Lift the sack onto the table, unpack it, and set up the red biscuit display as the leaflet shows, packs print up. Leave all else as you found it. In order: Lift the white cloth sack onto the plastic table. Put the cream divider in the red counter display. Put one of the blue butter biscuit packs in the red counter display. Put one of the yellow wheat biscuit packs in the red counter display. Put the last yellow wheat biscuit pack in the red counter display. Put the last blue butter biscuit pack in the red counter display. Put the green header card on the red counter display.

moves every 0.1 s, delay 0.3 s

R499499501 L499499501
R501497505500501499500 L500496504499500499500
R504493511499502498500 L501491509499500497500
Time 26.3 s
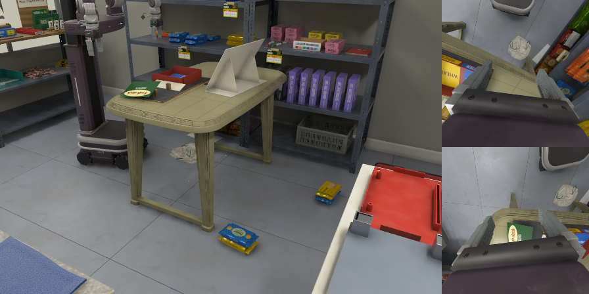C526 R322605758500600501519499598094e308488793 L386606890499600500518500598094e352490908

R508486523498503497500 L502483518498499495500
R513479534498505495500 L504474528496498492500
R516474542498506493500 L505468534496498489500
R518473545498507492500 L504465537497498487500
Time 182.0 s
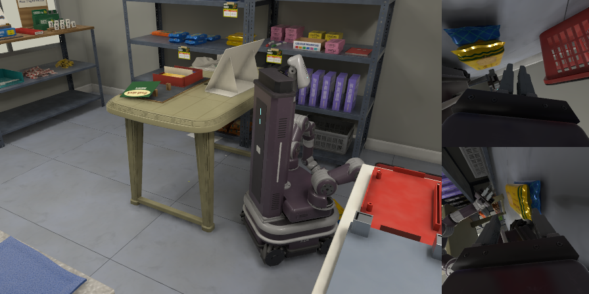C526 R683811665474533591507595468067e694722612 L676807733559549436579450535013e629712751

L487507503508522475500
R500499500 L487507503508523475500
L486508504507523475500
L485509504507522476500
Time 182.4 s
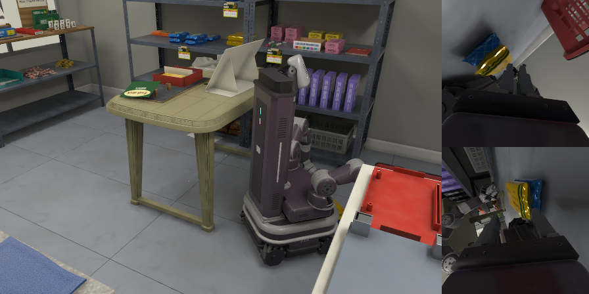C526 R682812665473531591509595470067e694725612 L670810734552536422560420503013e627724756

L486508503506520479500
L490506502505516484500
L494503501503510490500
L497501501502505495500
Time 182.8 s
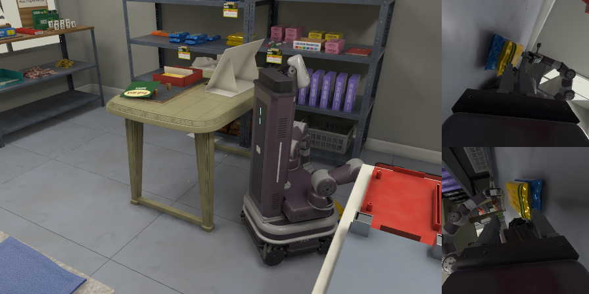C526 R682812666473531591509595470067e694724612 L664814736535530411524405478013e627736758

hold
hold
hold
hold
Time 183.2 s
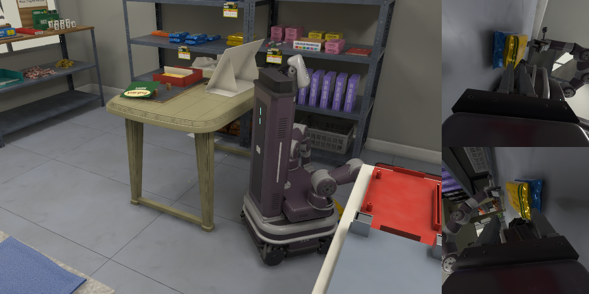C526 R682812666473531591509595470067e694724612 L661815736527529408508404472013e628741758

L501499499
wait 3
R499502503 L501502497
R498505506501500500500 L502506494
R496508510502501500500 L502513489
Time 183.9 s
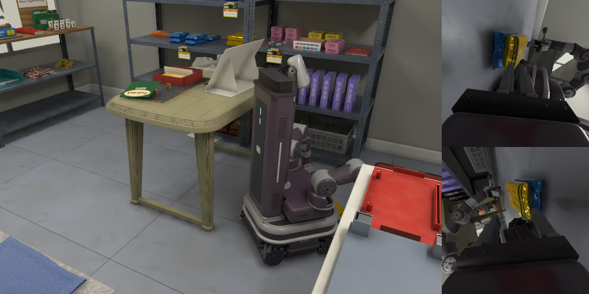C526 R682812666473531591509595470067e694724612 L662815736527530408508404472013e628741758

R494510513502501500500 L503518485
R493512514503501500500 L504520483
R495511514503501500500 L505518482500500500500
R496509511 L505511480
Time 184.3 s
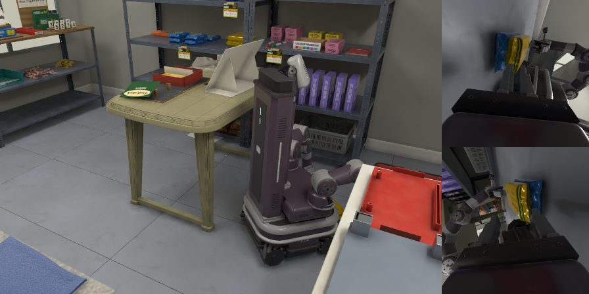C526 R681814669473529592508596472067e694727614 L663820733527529408508404472013e629743756

R496505508501500500500 L505504481
R496503510 L503500489
R496501513
R497499514 L500500499
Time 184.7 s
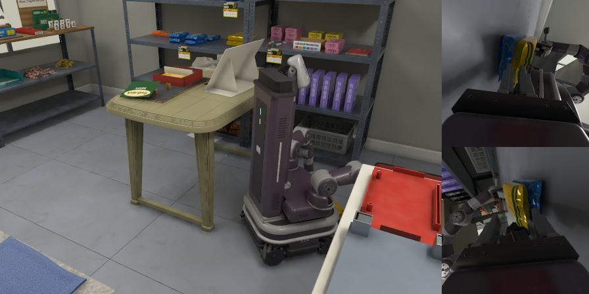C526 R679819674474526593508596475067e693734619 L665826724526529408508404472014e631749752

R496498514
R495499515500500500497
R495499517
R494498519
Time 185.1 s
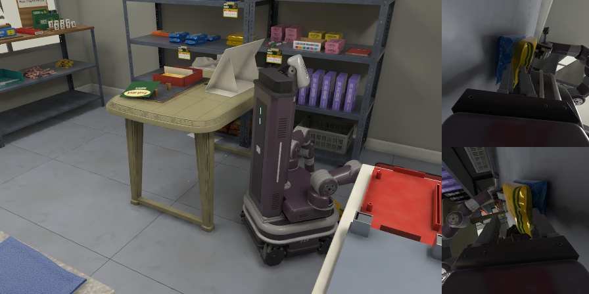C526 R677820679474526593508596475067e691735624 L666826723526529408508404472014e632748751

R493498521
R494496518 L500500499
R495493516501500500460
R497495512501500500460
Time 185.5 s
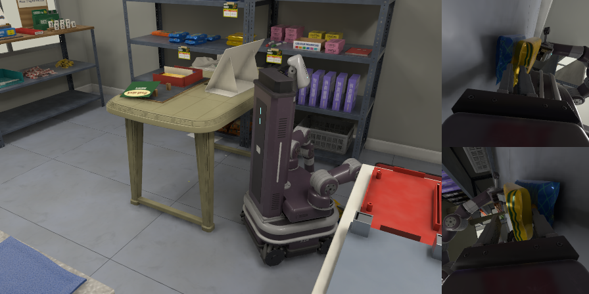C526 R675820686474527593508596474065e690735631 L665826723527529408508404472014e632748751

R499498505501500500490
R499499503502500500490
R499498503502500500490 L500500498
R499494502 L499499503
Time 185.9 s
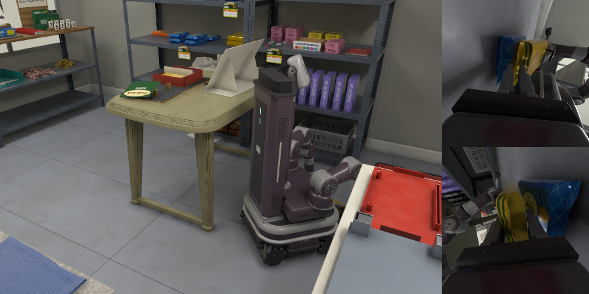C526 R674818691474527593508596474045e688733636 L665826723527529408508404472013e632748752

R500487499 L497499509
R502477494 L495497518
R503471489500500500500 L494496522500500500540
R505472480496500499500 L496496515498500499540
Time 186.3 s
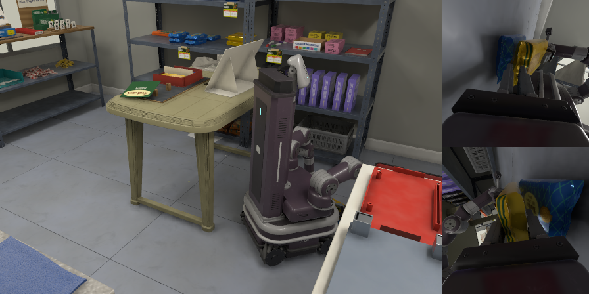C526 R673817692474527593508596474045e688733637 L665826724527529408508404472013e632748752

R508477470492499498500 L499496504497501499540
R511483461487499497500 L501497499498500499522
R512487454483500496500 L501498500500500500500
R513488449479500495500 L500499500
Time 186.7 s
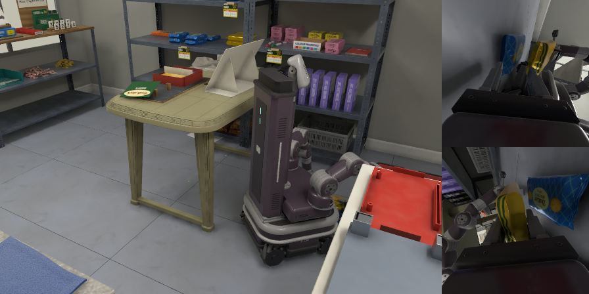C526 R675806685475532591509595470045e689721632 L663825731527527407507404474056e629750755

R514489448477500494500
R513491453477500494500
R511496460478500494500
R507508476483500496500
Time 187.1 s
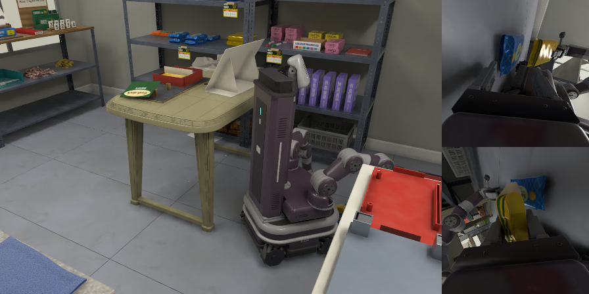C526 R681801665478558579516582445045e689701619 L663825731526526407507403475074e629751755

R503518491487500497500
R500518499492500498500
R500510500496500498500
R500504500
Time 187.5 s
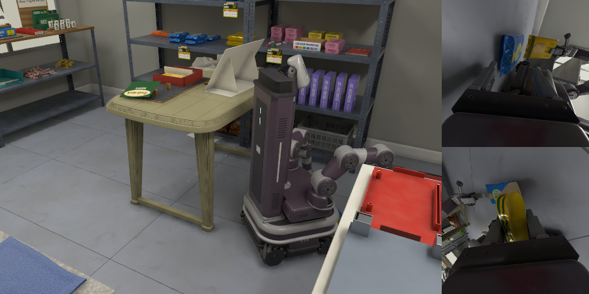C526 R685802652483579559521561424045e685687615 L663825731526526407507403475074e629751755

hold
hold
hold
R496501503500501500500 L501503495499500499500
